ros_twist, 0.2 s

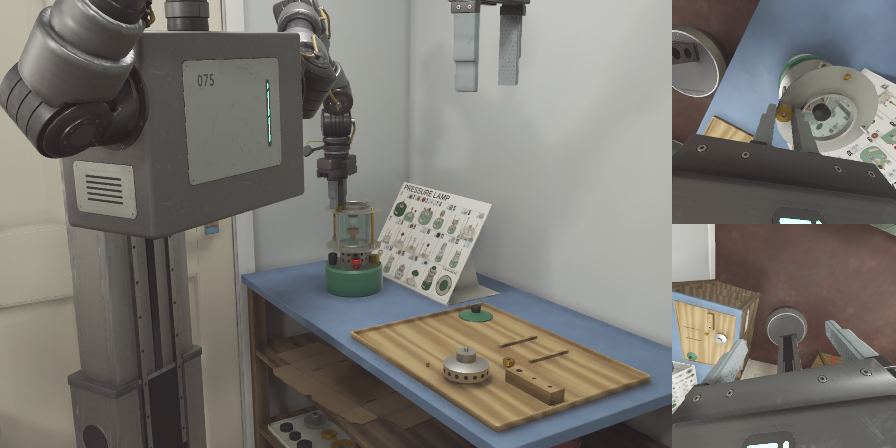R 555 -103 606, 0 0 -100, 0 -100 0, 110. L -152 740 248, 1 0 -100, 10 100 0, 23. Base. Camera 832 -853 639, -51 83 -23, 85 52 -2

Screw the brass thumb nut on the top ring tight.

right_twist: {linear: {x: 0.000, y: 0.000, z: 0.000}, angular: {x: 0.00, y: 0.00, z: 0.00}}
right_gripper: {position: 0.110}
left_twist: {linear: {x: 0.000, y: 0.000, z: 0.000}, angular: {x: 0.01, y: 0.02, z: -2.11}}
left_gripper: {position: 0.019}
cmd_vel: {linear: {x: 0.000, y: 0.000}, angular: {z: 0.00}}
